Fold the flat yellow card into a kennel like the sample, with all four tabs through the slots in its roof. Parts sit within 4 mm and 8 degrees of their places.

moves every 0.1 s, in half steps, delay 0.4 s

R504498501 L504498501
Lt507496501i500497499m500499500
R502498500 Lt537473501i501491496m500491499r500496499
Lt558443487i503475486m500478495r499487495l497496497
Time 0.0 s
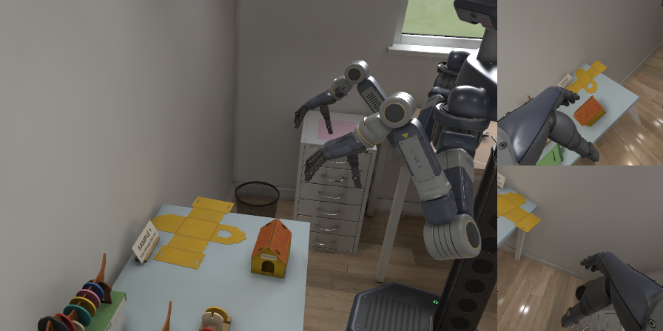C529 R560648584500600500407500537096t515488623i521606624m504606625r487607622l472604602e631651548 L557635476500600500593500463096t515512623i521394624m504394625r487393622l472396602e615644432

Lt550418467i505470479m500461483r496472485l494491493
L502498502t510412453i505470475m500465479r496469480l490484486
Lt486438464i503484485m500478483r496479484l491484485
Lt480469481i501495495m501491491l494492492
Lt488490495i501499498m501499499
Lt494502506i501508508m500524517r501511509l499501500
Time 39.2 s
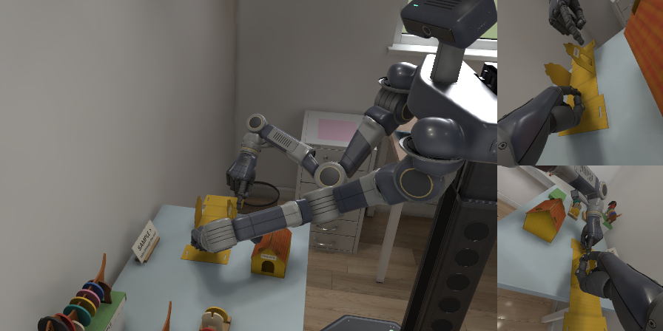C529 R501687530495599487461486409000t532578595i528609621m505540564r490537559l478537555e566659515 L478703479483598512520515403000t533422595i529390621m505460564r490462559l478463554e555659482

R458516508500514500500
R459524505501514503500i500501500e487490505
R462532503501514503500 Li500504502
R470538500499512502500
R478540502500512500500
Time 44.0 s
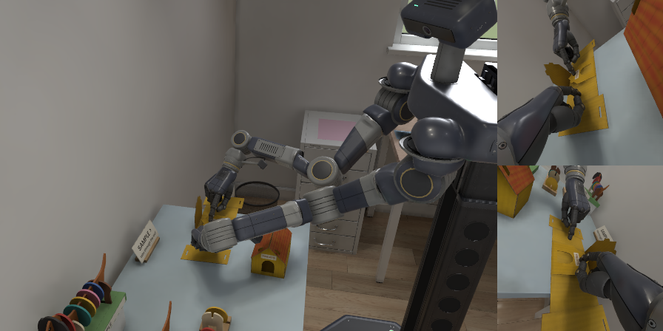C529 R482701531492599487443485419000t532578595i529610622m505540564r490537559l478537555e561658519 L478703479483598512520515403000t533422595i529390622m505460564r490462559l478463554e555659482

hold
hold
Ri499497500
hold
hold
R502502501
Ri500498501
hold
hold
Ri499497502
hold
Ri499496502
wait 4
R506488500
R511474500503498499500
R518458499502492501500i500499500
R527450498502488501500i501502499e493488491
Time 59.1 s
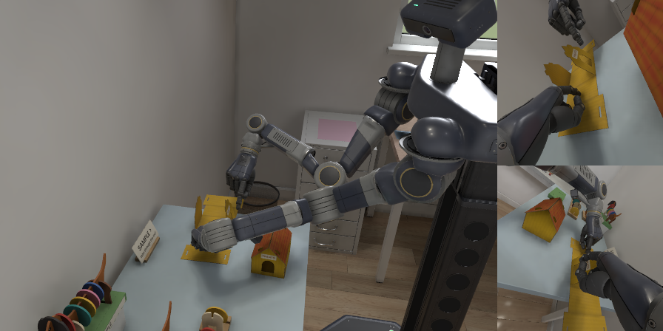C529 R501687530494599487460486409000t532578595i529610621m505540564r490537559l478537555e566659515 L478704479484598512520515403000t533422595i529390621m505460564r490462559l478463554e555659482

R486466518499494497500
R480458522497494497500 Li501505501
R477458525498492495500e449450518
R472462525498492495500e437404495
R455482509499486493500e437396506
R440508492498480490500e450430542 Li500505502
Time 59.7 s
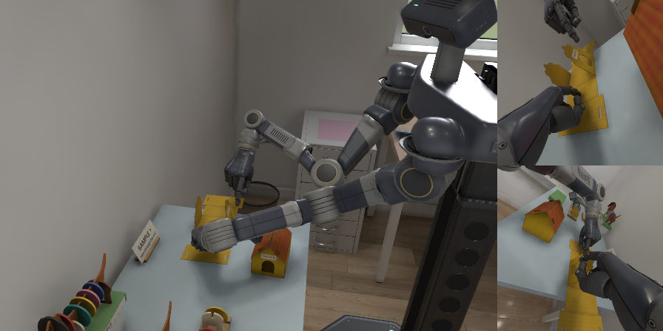C529 R500684531496599487462486408000t532578595i529610621m505540564r490537559l478537555e562657517 L478703479484598512520515403000t533422595i529390621m505460564r490462559l478463554e555659481

R453542487498480490500e471476553 Li500506502
R479562483499486493500
R515542480499492497500 Li500506502
R542506483500498500500
R537490483 Li500506503
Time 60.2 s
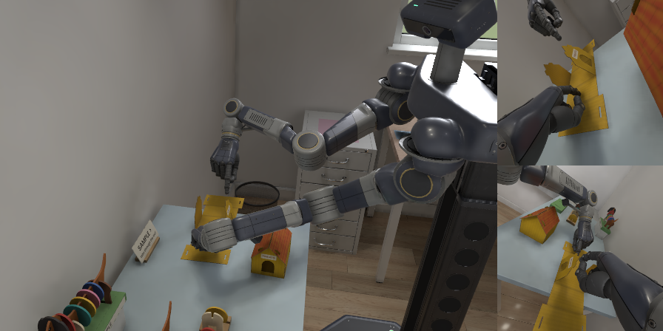C529 R488678535505599484473486405000t532578595i529610621m505540564r490537559l478537555e547637522 L478704479483598512520515403000t533422595i529390621m505460564r490462559l478463554e555659482

R519494486
R506498492 Li500505502
hold
Li501505502
hold
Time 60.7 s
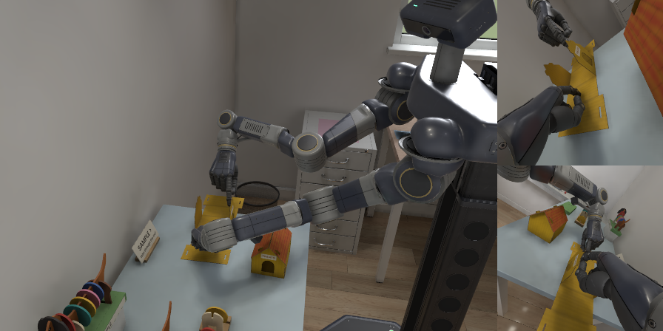C529 R491685531509598484479486403000t532578595i529610621m505540564r490537559l478537555e549640521 L478703479483598512520515403000t533422595i529390621m505460564r490462559l478463554e555659482

hold
R501500498 Li501504501
R502500496 Li500505501
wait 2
R503498499
hold
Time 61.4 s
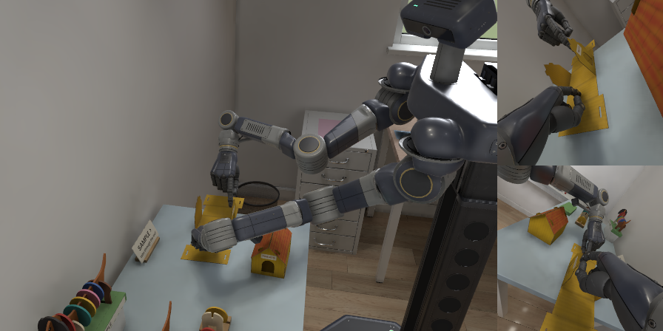C529 R492685530509598484479486403000t532578595i529610621m505540564r490537559l478537555e549641520 L478703479483598512520516403000t533422595i529390622m505460564r490462559l478463554e555659482

hold
R501500498 Li501504502
R502500496
R502500496
Li501504501
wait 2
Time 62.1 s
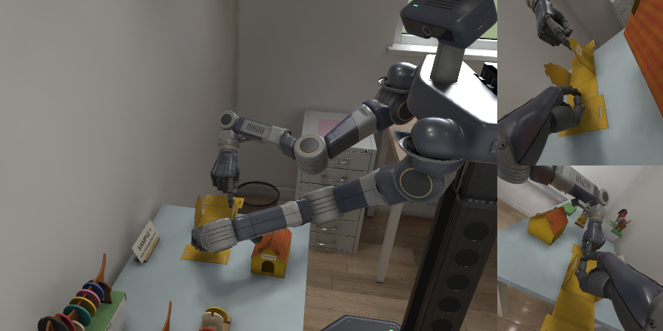C529 R492685529509598484479486403000t532578595i529610621m505540564r490537559l478537555e550641520 L478703479484598512520515403000t533422595i529390621m505460564r490462559l478463554e555659482

R493498523
R485500550497502501500 L503504499i500504501
R490510570489510506500 L504496502
R503520575481518509500 L503486508
R511524572478524512500e496514542 L508480534i500504501e512490522
R516526565477524514500e499514539 L511480561497498501500i500500501e525488534
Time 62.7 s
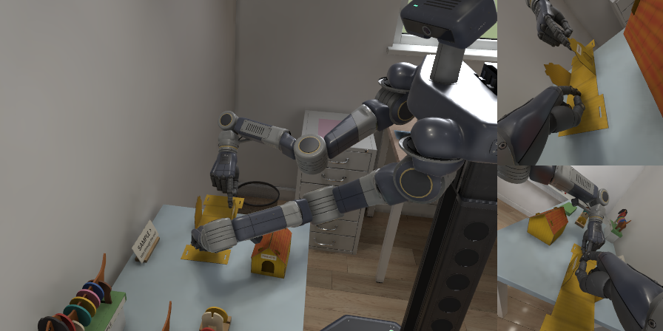C529 R492685529509598484479486403000t532578595i529610621m505540564r490537559l478537555e549641521 L478703479483598512520515403000t533422595i529390621m505460564r490462559l478463554e555659482

R517528559479524515500e501518539 L511490572499496502500i500497499e530494532
R517530559479524515500e505520541 L511504567500496500500e529498525
R513532557480524516500e506520544 L508514542i500498499
R514534556480524518500e507520546 L503514519
R513534553480524518500 L501512503i500499500
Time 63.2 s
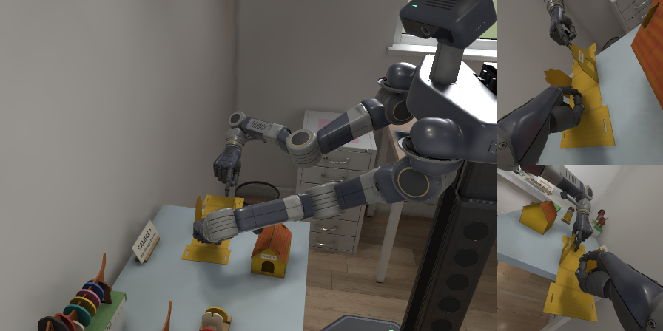C529 R491690548496594467466468412000t532578595i529610621m505540564r490537559l478537555e547643534 L479700486483598510520514403000t533422595i529394622m505460564r490462559l478463554e558658486

R511536552482524518500 L503510499
R511544550484524517500
R509552545487524516500
R506552526491514511500
R502546505
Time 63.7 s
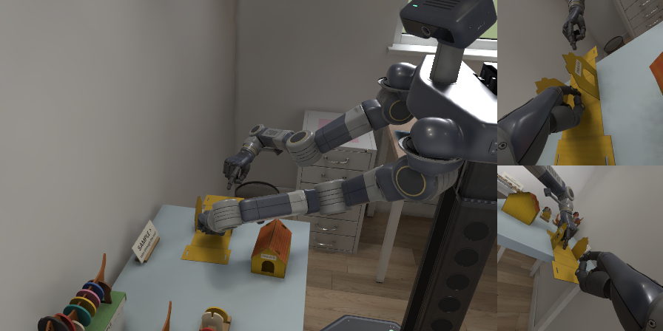C529 R493698563476585454455448428000t532578595i529610621m505540564r490537559l478537555e548649545 L480703497483598510522513403000t533422595i529390621m505460564r490462559l478463554e562658490

R501528498 Li500502501
hold
hold
hold
hold
